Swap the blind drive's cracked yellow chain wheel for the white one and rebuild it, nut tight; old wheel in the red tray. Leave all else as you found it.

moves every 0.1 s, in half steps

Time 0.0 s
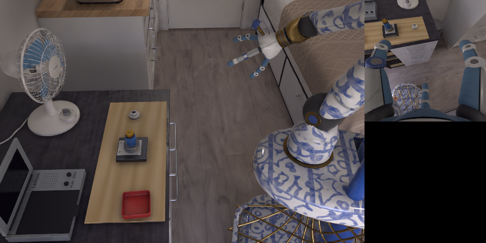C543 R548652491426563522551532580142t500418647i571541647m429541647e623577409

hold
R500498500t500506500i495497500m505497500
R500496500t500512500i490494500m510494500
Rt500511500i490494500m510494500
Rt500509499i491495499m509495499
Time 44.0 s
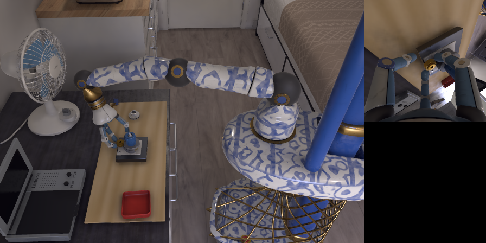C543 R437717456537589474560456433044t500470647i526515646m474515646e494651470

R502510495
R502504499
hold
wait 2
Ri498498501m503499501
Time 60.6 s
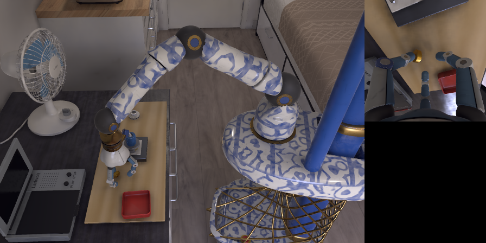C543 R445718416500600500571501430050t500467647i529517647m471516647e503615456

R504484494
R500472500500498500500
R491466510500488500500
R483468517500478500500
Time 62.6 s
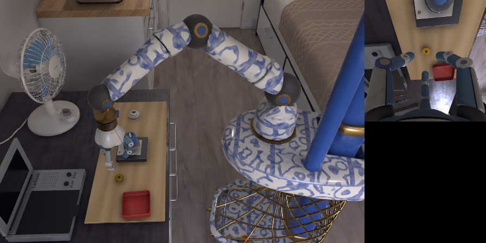C543 R443698421500600500584500446052t500466647i530517647m471516647e508609460

R519444574
R526468597500500500500e541462562
R529488609
R527502599
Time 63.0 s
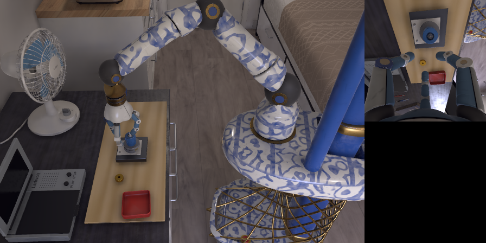C543 R448692441499600500584500446052t500466647i530517647m471516647e516600472

R520514576
R511514545
R503508520
R502504506
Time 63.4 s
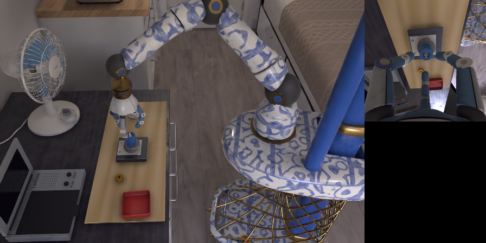C543 R450694449500600499584500446052t500466647i530517647m471516647e520599477

hold
R500500500
hold
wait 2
R501510502
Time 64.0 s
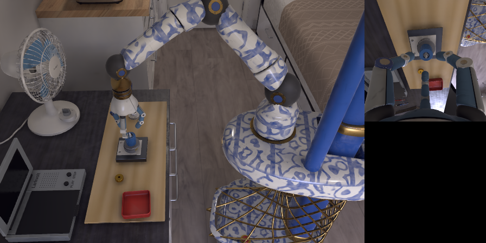C543 R450695449500600500584500446052t500466647i530517647m471516647e519599477

R503522503
R503536503
R501542502
R500538500
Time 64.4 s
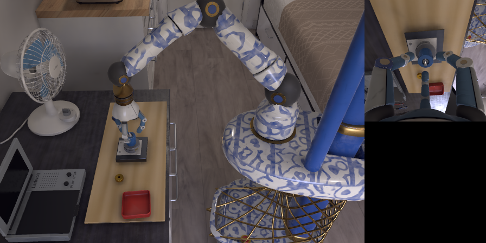C543 R451702450500600500584500446052t500466647i530517647m471516647e518601478

R500530500
R500518500
hold
hold
hold
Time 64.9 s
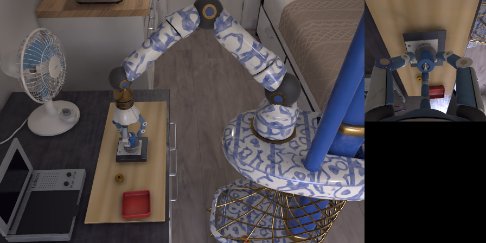C543 R451705450500600500584500446052t500466647i530517647m471516647e516603478

hold
Rt500503500i497499500m502499500
Rt500505500i495498500m504498500
Rt500505500i495498500m504498500
Rt500505500i495497500m504498500
Rt500505500i495497500m504498500
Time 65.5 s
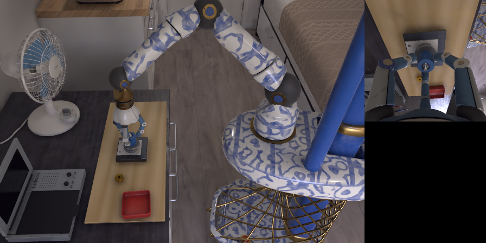C543 R451705450500600500584500446041t500472647i525514647m475514647e516603478

Rt500505500i495497500m504498500
Rt500505500i495497500m504498500
Rt500505500i495497500m504497500
Rt500501500i500500499m504497500
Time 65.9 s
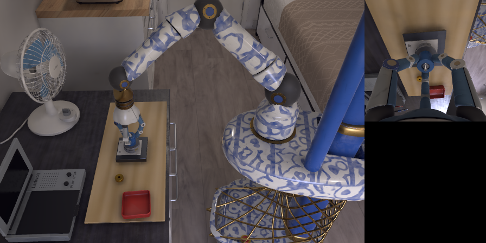C543 R451705450500600500584500446032t500477647i521512647m479512647e516603478

Rt500503499i495497498m503498499
Rt500506497i491495496m507496496
Rt500507497i490494496m507496496
R500498500
R500484500m507496497
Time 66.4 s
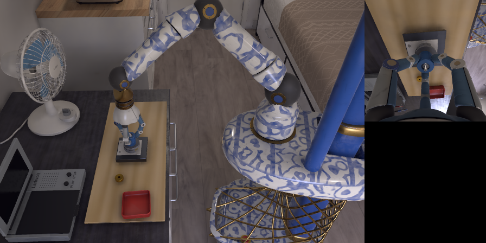C543 R451705450500600500584500446030t500478646i520512647m480512646e516603478

R500466500
R500452500
R502444499
R504440494
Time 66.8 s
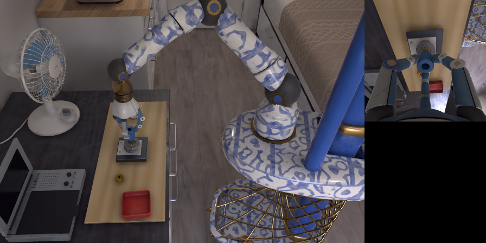C543 R451696450500600500584500446030t500478646i520511647m480512646e519599477

R509442484
R525458454
R541474422
R554490405
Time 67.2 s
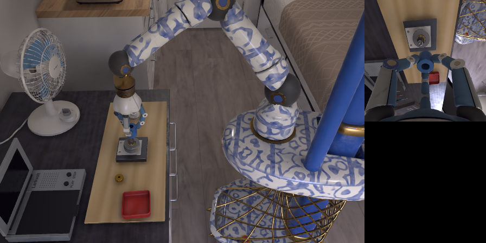C543 R456687441500600500584500446030t500478646i520511647m480512646e524593473

R553506403
R548534413
R538558430m509496497
R523580459m508496497
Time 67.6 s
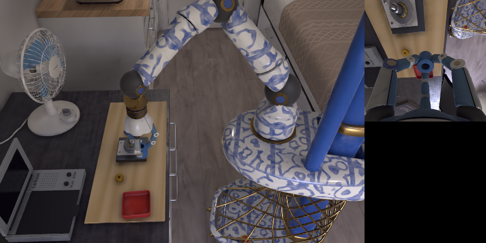C543 R465694423500600500584500446030t500478646i520511647m480512646e523592465

R509590484t500507497i490494495m509495496
R501590497t500508497i489494495m510494496
R500580500i488493495
R500558500m511494495
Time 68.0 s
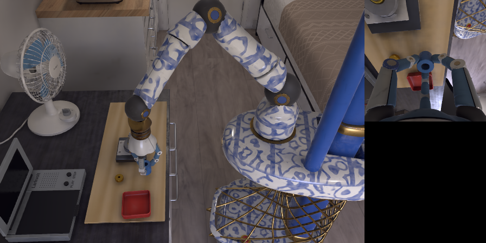C543 R467712421500600500584500446029t500478646i519511647m480512646e515599463

R501538502
R501518502i489494495
R500506500t500506498i492496497m508497497
R500500500
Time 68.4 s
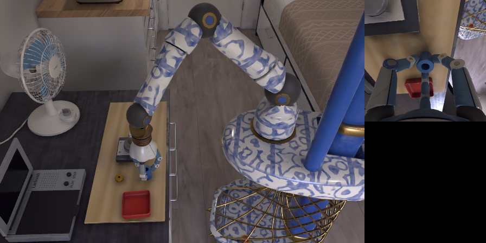C543 R467717421500600500584500446030t500478646i519511647m480512646e513602462

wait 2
Rt500503499i496498499m504498499
Rt500499500i499500500m500499500
Ri501500500m499500500
Rt500498500i501501500m499501500
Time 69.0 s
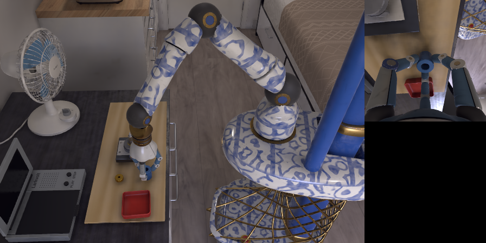C543 R467717421500600500584500446032t500476647i520512647m478512647e513602462

Rt500498500i502501500m499502500
Rt500497500i502502500m498502500
Rt500496500i504502500m496502500
Rm498501500
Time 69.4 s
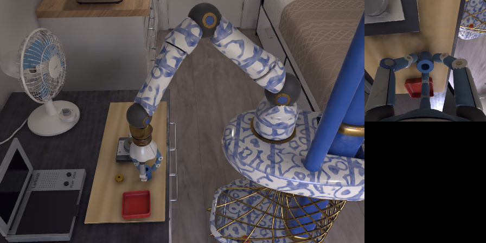C543 R467717421500600500584500446040t500472647i524514647m476514647e513602462

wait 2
R500498500
Ri500500499
R500490500
R500474500
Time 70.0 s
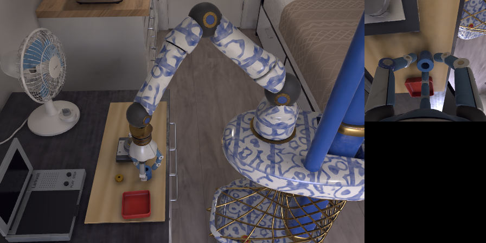C543 R467716421500600500584500446042t500471647i525514646m475514647e513601462

R501452502
R500430504
R493416515
R483414530
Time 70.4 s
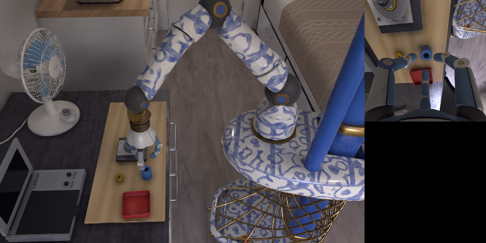C543 R466701423500600500584500446042t500471647i525514646m475514647e520595464

R470428552
R459452573
R452474589
R448492595
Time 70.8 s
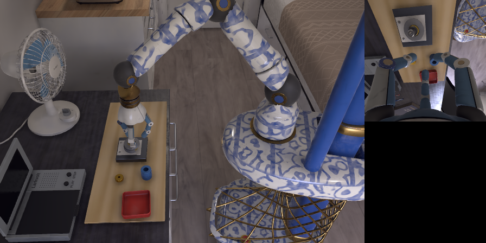C543 R457692438500600499584500446042t500471647i525514646m475514647e523594471

R454504582
R466514562
R480514538
R491508516
